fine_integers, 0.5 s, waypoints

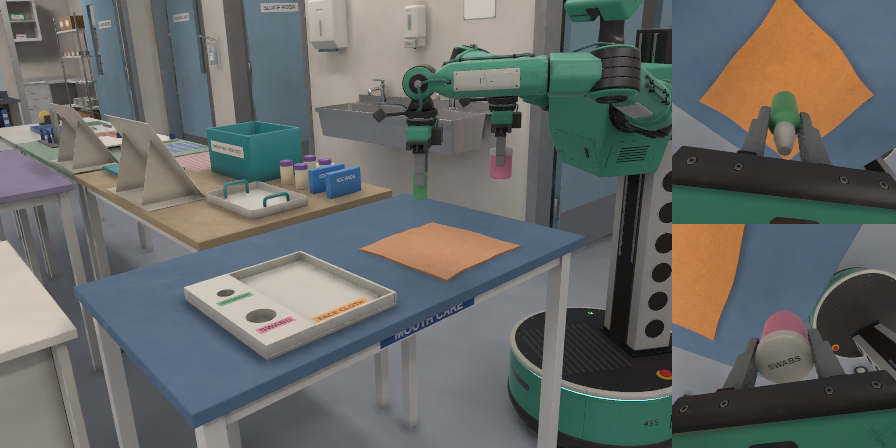R 473 251 989, 0 -1 -100, -40 -92 0, 52. L 709 381 989, 1 0 -100, -42 -91 0, 30. Base. Camera 1038 1596 1298, -10 -95 -31, -99 13 -6
47310,25057,98915,30717,-6370,76,5206,70894,38067,98927,-30698,6676,-108,3040,0,0,0

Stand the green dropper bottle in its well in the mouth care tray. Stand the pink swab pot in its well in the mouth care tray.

47296,25040,98923,30718,-6362,71,4616,70861,38065,98964,-30700,6676,-115,2260,-497,4208,-312
